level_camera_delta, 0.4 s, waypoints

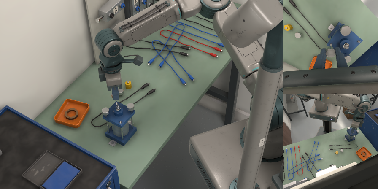R -145 1168 1076, 0 100 0, 14 0 -99, 23. Base. Camera 1336, -4 74 67, 100 5 0

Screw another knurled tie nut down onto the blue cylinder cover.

R499509499500492500477 B500500500
